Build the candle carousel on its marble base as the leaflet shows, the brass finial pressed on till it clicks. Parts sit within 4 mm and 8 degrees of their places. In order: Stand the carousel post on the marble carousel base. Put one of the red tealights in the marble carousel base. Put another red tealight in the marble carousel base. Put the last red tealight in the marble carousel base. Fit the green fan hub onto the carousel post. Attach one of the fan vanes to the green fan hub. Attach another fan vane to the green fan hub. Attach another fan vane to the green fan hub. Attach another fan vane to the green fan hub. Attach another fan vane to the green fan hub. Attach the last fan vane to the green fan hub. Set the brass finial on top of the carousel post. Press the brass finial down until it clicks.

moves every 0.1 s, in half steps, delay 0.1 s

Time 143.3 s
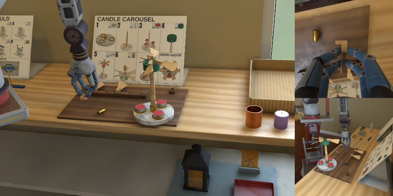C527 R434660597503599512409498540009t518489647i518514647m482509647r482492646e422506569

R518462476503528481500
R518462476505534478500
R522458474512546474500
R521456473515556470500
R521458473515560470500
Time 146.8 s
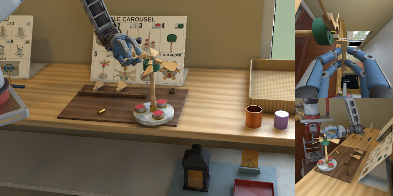C527 R483617564544505410503400496009t518489647i518514647m482508646r482492647e432533579

hold
hold
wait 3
R501504498
R503510497
R503510497
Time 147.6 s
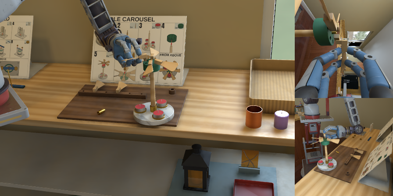C527 R483618564544505410504400496009t518489647i518514647m482508646r482492647e432534579

R501506498
R500504500
R500504500
R500504500
R500504500
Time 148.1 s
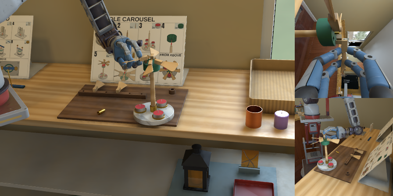C527 R484620564544505410504400496009t518489647i518514647m482508646r482492647e432535579

R500506500
R500506500
R500508500i500487495m500494498r500507497
R500508500
R500510500
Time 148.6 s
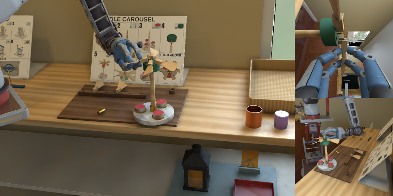C527 R484621564544505410504400496009t518489647i518514647m482508646r482492647e432536579

R500508500
R500508500
R500506500
hold
hold
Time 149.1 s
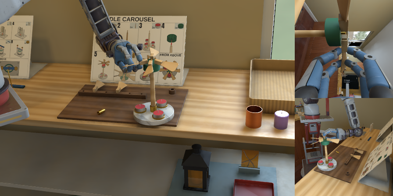C527 R484623564544505410503400496009t518489647i518514647m482508647r482492647e433538580

Rt500506498i500489495m500495498r500506497
Rt500502499i500495498m500498499r500502499
Rt500499500i500501500m500501500r500499500
hold
Rt500499500m500501500r500499500
Rt500499500i500501500m500501500
Rt500498500i500502500m500503500r500498500
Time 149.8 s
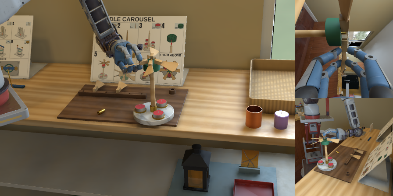C527 R484623564544505410504400496013t518487647i518516647m482510647r482490647e433538580

Rt500495500i500506500m500507500r500493500
Rt500492500i500507499m500510500r500489500
Rt500492500i500507499m500510500r500489500
Ri500503500m500507500
Ri500501500
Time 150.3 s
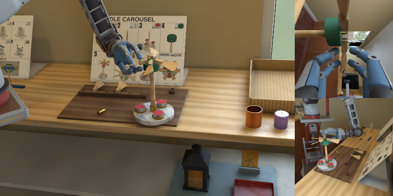C527 R484623564544505410504400496028t518479647i518523647m482519647r482481647e433538580

hold
Ri500499500
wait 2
R493500515
R486498532
R477492546
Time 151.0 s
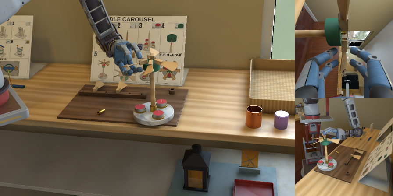C527 R483623566544505410504400496030t518477647i518523647m482523647r482477647e431539581

R474484552502500501500t500502500i500498500m500498500r500502500
R465484560509494511500t500505499i500495499m500495499r500505499
R457488563522488521500t500502500i500498500m500499500r500501500
R452500562534482534500
R453514558542480544500t500499500i500501500r500499500
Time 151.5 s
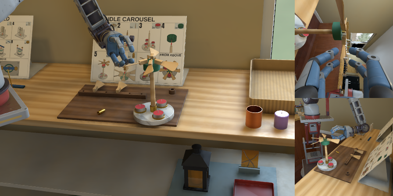C527 R474621580548519414514402486024t518480647i518520647m482520646r482480647e420530583

R457518553546480547500
R460518550546480547500
R460516547549480547500
R461516546552480544500
R462516544554480541500
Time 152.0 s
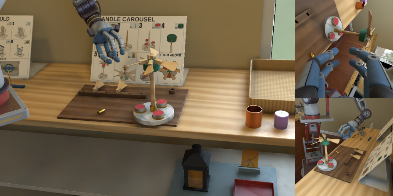C527 R463627593545564438553425460026t518479647i518521646m482521647r482479646e414513577

R464520545554478538500
R462528544555478537500
R462536544558478534500
R461546546562476526500
R461552546558474518500
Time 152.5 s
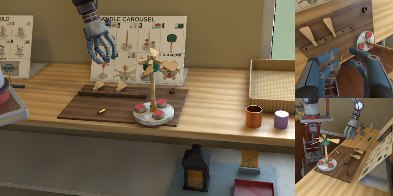C527 R452635608523597491582476449026t518479647i518521646m482521647r482479646e415497564

R473544532542478509500
R484530518525486505500
R491522511514488502500
R491520508511488499500
R485520508513488500500
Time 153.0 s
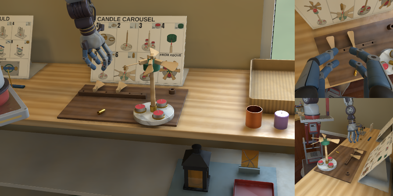C527 R446644616515596522591495459026t518479647i518521646m482521647r482479646e418499565

R485520511513490500500
R492520509513490498500
R495518509511490496500
R484532518517488496500
R469558534528482495500
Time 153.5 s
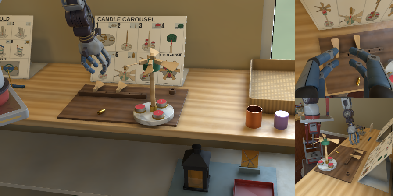C527 R443649619514593533595498467026t518479647i518521646m482521647r482479646e419504568

R466566537531482495500
R475550526522488495500
R484528515513494498500
R491514508
hold
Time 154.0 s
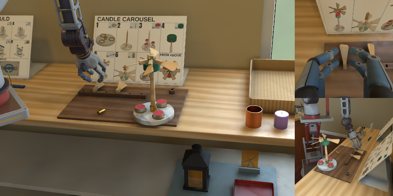C527 R437661626512585551597500478026t518479647i518521646m482521647r482479646e421515576

hold
hold
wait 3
R504514495
R508530491498498499500t500502500i500499500m500498500r500501500
R506536492t500502499i500498499r500502499
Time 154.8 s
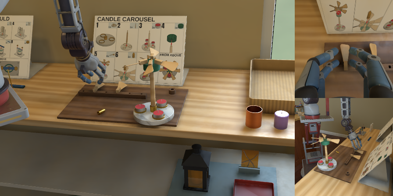C527 R437664626512585551598499478025t518480647i518521646m482521647r482479646e422518577

R503530497t500506498i500491497m500491497r500509497
R501518498t500501500i500498500m500498500r500502500
Rt500503499i500495499m500494498r500505499
R500500500t500499501i500503502m500502501r500497502
Rt500502500i500498500m500498500r500502500
Rt500506498i500492497m500492497r500508497
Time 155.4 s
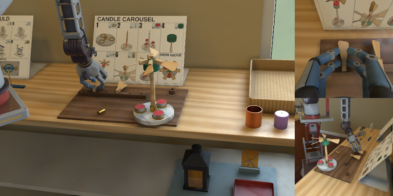C527 R438668625512585551598499478017t518483646i518516646m482515645r482484646e423522578

Rt500501501i500499501m500499501r500501501
Rt500502502i500498502m500502502
Rt500501502i500499502m500504502r500496502
Rt500505500i500496500r500498500
Rt500506500i500494500
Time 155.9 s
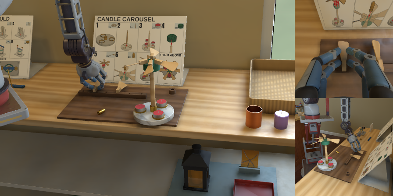C527 R438668625512585551598499478008t518488647i518512647m482515647r482484647e423522578

Rt500506500i500495500
Rt500505500i500495500
Rt500504498i500495498m500493498r500506499
Rt500509496i500487494m500485495r500514496
Rt500502499i500497499m500498500r500502500
